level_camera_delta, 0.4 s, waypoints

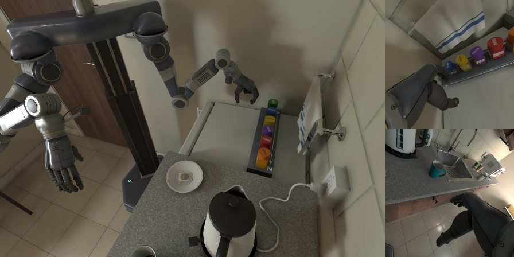R -414 550 371, 0 100 0, 32 0 -95, 96, tips 15 -12 123, 21 106 124, 4 106 125, -13 107 122, -28 104 102. L 210 615 783, 0 100 0, -99 0 12, 50, tips 15 -14 125, 23 -79 125, 6 -80 126, -9 -40 66, -21 -39 59. Base. Camera 791, -5 71 71, 100 7 0

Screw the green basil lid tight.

done
